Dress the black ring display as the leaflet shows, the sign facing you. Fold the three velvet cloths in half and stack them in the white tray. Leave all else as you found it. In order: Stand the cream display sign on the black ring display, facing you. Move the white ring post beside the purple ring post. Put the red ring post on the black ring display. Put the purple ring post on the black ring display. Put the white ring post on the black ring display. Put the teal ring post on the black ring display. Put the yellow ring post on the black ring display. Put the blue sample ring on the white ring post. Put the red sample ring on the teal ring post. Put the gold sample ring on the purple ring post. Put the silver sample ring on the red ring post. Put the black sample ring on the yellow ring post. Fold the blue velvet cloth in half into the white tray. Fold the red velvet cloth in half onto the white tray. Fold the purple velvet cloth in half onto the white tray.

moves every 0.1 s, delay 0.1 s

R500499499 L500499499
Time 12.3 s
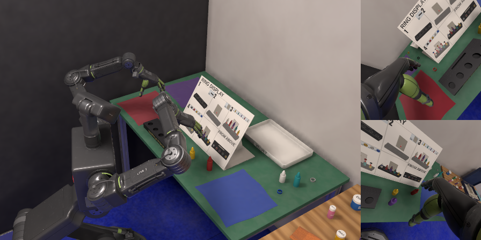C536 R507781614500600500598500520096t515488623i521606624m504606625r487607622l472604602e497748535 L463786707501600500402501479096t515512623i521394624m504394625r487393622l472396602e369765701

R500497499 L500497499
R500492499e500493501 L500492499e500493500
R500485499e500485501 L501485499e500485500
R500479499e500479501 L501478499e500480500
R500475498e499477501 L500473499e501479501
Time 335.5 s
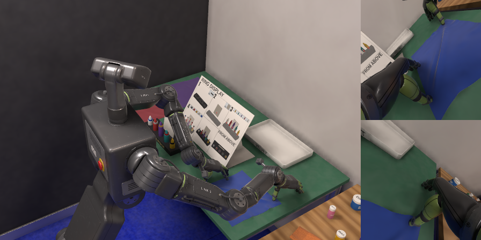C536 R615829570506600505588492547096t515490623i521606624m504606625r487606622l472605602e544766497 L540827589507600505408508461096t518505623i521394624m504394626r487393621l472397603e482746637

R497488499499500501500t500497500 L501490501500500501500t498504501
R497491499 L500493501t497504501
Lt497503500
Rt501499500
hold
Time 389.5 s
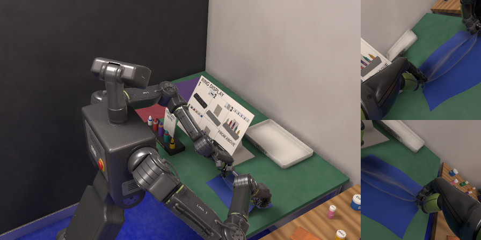C536 R579819548498600506583498556000t517538624i521554625m505552623r487555622l473557609e537764458 L550817591501600503410502456000t511457624i524454624m504445627r488453621l473451609e484742637

R499498500
hold
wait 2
R498494500 L499494501
R498490500 L500490501
R499484499501500501500 L500484501e502489501
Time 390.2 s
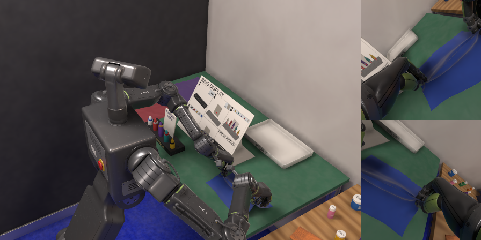C536 R578817548498600506583498556000t517538624i521554625m505552623r487555622l473557609e537764458 L550815591501600503410502456000t511457624i524454624m504445627r488453621l473451609e484742637

R499480499502500501500 L501480500e502486502
R499478499502500501500 L501478500e501488502
R498479499502499502500 L501479501e501487502
R499478499502499501500 L501479501e500487503
R499479498502500501500 L501479501
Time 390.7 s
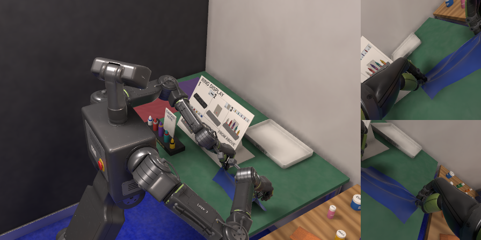C536 R578807548496599509583498556000t517538624i521554625m505552622r487555622l473557609e538760456 L551805592501600503410502456000t511457624i524454624m504445627r488453621l473451609e484735638

R498478499502500502500 L501478501
R499478499502500502500 L502478500
R501478496 L504479498499500501500
R503478494500500502500 L505478495499500502500
R506478492499500503500 L507479492499500503500
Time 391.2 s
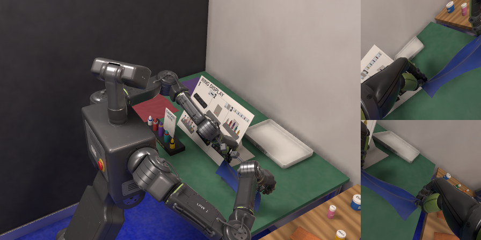C536 R579796546493599512583499556000t518538624i521554625m505552622r487555622l473557609e540755453 L553794591500600502410501456000t511457624i524454624m504445627r488453621l473451609e484730639

R508479490498501503500 L509479490499500503500e509486490
R508479489498500502500 L509479490498500503500
R508479488498500502500 L509478489498501502500
R509480487498501503500 L509480488499501502500
R509481487498501503500 L509482486499500503500
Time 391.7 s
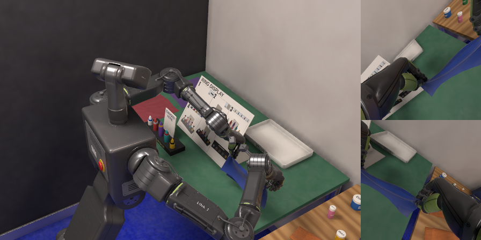C536 R584785540488599509583505555000t518538624i521554625m505552622r487555622l473557609e541749452 L558784585495600499410495457000t511457624i524454624m504445627r488453621l473451609e488723634

R509483485498500502500 L510484485499500503500
R508484484498500502500 L510484485499500502500
R507487487 L508487488499501501500
R504490491499500501500 L505490491499501501500
R501494496499500501500 L501494496
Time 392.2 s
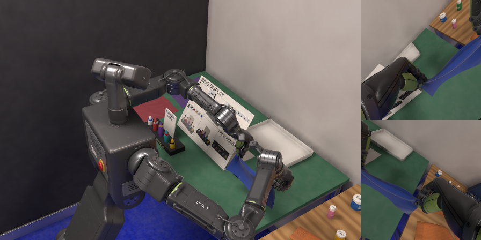C536 R588778533484599507583509555000t518538624i521554625m505552622r487555622l473557609e541744450 L563776577490600498410490458000t511457624i524454624m504445627r488453621l473451609e493720626

R500497499
hold
hold
hold
hold
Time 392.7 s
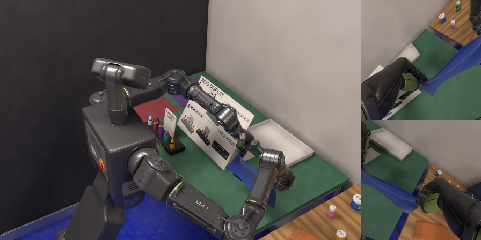C536 R589777532484598506583511554000t518538624i521554625m505552622r487555622l473557609e542744449 L564775577490599497410490458000t511457624i524454624m504445627r488453621l473451609e494720625

hold
hold
hold
hold
hold
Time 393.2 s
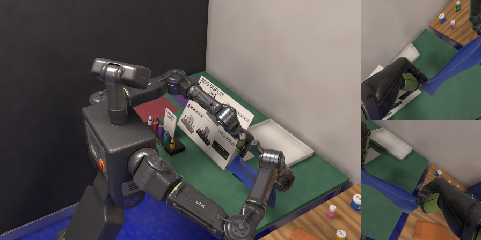C536 R589777532484598506583511554000t518538624i521554625m505552622r487555622l473557609e542744449 L564775577490599497410490458000t511457624i524454624m504445627r488453621l473451609e494720625

hold
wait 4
L499499500e501491497
Le500480496
L499498501e500473493
Le500472490
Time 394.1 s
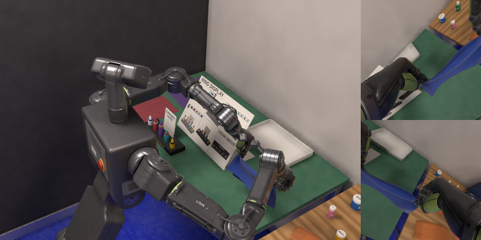C536 R589777532484598506583511555000t518538624i521554625m505552622r487555622l473557609e541743449 L564775577490599497410490458000t511457624i524454624m504445627r488453621l473451609e494715624

Le500472488
Le500474487
hold
L499499501
hold
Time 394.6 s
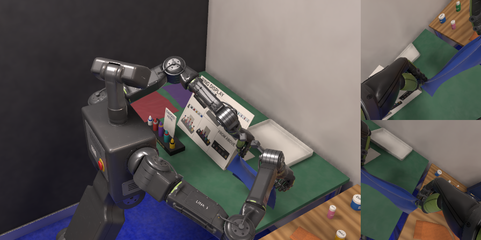C536 R589777532484598506583511554000t518538624i521554625m505552622r487555622l473557609e541743449 L564775576490599497410490458000t511457624i524454624m504445627r488453621l473451609e493702619

Le501499497
hold
hold
hold
B504501500
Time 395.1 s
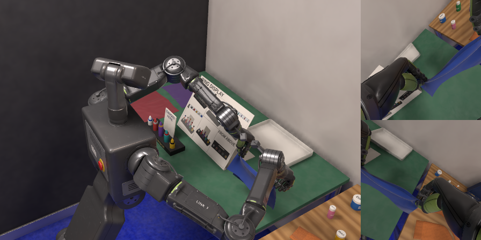C536 R589777532484598506583511554000t518538624i521554625m505552622r487555622l473557609e541743449 L564775577490599497410490458000t511457624i524454624m504445627r488453621l473451609e493702619

B511502501
B519503502
B526504503
B534506504
B541507505
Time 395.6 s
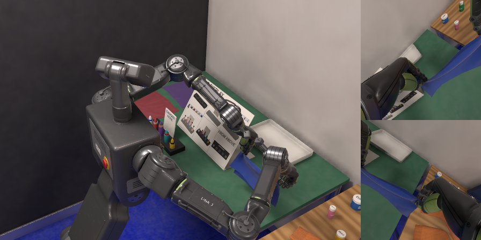C536 R594777537484598506583510555000t518538624i521554625m505552622r487555622l473557609e548744455 L569775582490599497410490458000t511457624i524454624m504445627r488453621l473451609e498702624

B546508506
B549509506
B552510506
B554510506
B555509506
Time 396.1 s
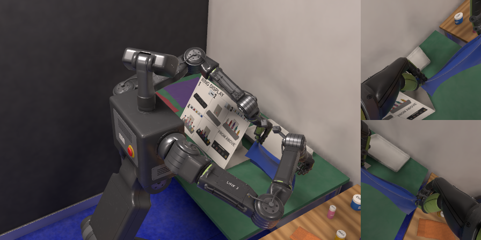C536 R614777556483598505582511557000t518538624i521554625m505552622r487555622l473557609e569744473 L588776601490599497411490456000t511457624i524454624m504445627r488453621l473451609e516702641

B553509506
B550509506
B547509505
B543507505
B537506504
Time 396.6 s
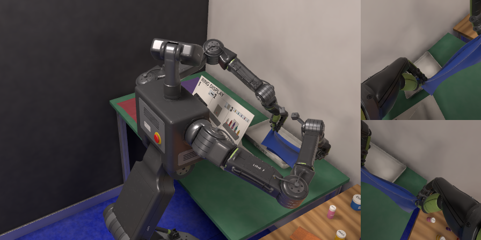C536 R636777578483598505580511558000t518538624i521554625m505552622r487555622l473557609e592743493 L609776622490599497412490454000t511457624i524454624m504445627r488453621l473451609e535702661

B530505504
B522504503
B514503502
B506501500
hold
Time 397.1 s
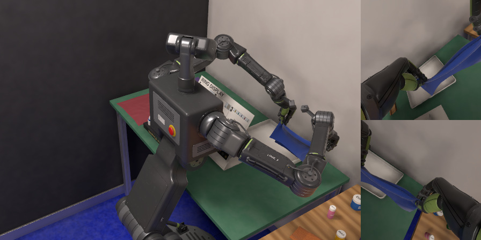C536 R647777590483598505580511559000t518538624i521554625m505552622r487555622l473557609e604743504 L619776633490599497412490453000t511457624i524454624m504445627r488453621l473451609e545701671

hold
hold
hold
hold
hold
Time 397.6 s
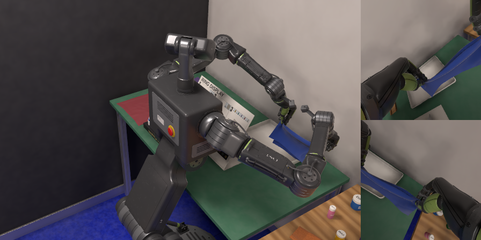C536 R647777589483598505580511559000t518538624i521554625m505552622r487555622l473557609e604743505 L619775633490599497412490453000t511457624i524454624m504445627r488453621l473451609e546702671

hold
hold
hold
hold
hold
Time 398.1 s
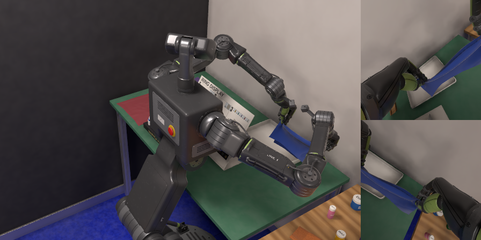C536 R647777589483598505580511559000t518538624i521554625m505552622r487555622l473557609e604743505 L619775633490599497412490453000t511457624i524454624m504445627r488453621l473451609e546702671

hold
hold
hold
hold
hold
